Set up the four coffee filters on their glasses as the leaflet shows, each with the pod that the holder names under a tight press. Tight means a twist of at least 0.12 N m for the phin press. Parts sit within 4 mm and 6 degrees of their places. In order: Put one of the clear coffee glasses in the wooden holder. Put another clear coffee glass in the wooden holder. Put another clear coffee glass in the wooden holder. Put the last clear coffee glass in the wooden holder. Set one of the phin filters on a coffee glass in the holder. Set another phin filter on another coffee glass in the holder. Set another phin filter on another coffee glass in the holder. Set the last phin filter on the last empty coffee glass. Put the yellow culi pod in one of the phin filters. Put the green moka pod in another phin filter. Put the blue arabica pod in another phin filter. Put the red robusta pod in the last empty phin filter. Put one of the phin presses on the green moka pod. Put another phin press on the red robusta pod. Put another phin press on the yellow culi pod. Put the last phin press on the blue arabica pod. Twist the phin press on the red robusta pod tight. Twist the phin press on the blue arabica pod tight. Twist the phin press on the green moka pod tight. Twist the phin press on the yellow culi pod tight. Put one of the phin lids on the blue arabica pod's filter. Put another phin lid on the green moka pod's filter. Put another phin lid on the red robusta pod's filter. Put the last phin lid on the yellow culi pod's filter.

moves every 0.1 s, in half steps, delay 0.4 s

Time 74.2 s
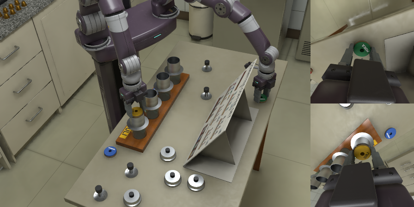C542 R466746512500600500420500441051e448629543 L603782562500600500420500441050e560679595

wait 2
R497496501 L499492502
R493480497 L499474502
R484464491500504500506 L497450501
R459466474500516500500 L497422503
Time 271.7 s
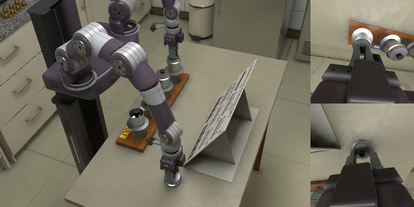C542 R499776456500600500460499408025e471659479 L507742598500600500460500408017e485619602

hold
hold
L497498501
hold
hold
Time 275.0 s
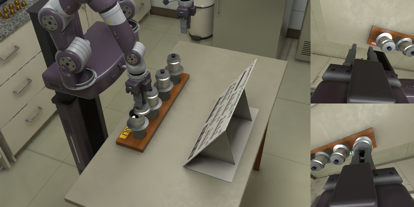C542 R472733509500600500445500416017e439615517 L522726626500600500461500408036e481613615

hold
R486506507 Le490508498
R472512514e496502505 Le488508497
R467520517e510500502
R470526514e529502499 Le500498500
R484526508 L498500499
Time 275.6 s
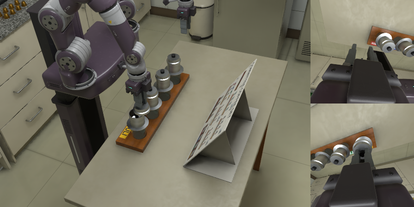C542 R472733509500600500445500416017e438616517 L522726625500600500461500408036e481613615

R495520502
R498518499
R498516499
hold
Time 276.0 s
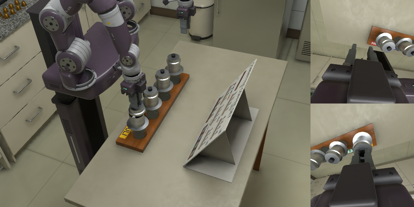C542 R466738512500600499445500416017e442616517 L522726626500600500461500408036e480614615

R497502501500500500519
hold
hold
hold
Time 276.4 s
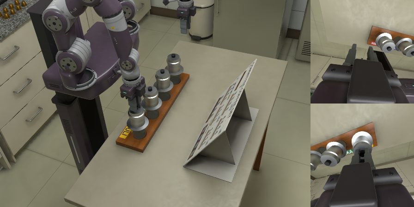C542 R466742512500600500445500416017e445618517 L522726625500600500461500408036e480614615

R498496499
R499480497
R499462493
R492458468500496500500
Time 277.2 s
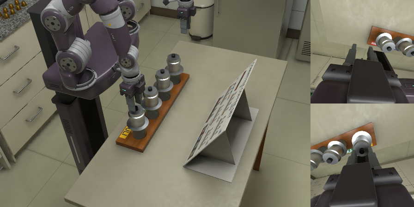C542 R466736510500600500446500416036e439615516 L522726626500600500461500408036e480614615

R477510404499488502500
R477512404497490501500
R476512408497490501500
R479508426497492501500
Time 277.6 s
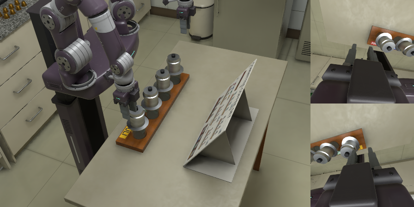C542 R461733491501600501453501412036e436614508 L522726625500600500461500408036e480614615

R485506448
R490502472497498503500
R496500490
hold
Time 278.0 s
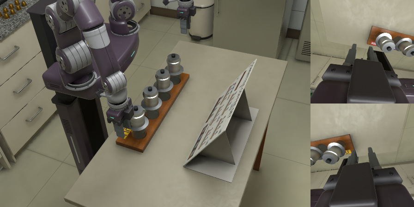C542 R457736473501600502460502409036e436617497 L522726625500600500461500408036e480614615

R500500500498500499500
hold
hold
R497498501
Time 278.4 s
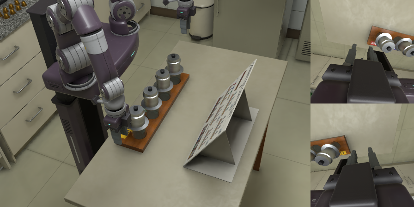C542 R455736469499600501460500408036e436618495 L522726625500600500461500408036e480614615

hold
hold
hold
hold
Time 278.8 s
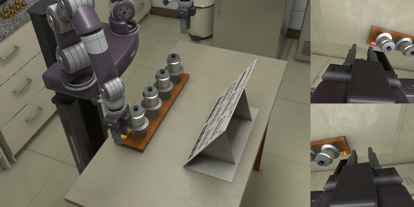C542 R456736469500600500460500408036e436618495 L522726625500600501461501408036e480614615

hold
hold
hold
hold
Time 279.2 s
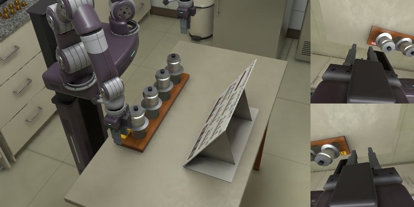C542 R455736469500600500460500408036e436618495 L522726625500600501461500408036e480614615

done
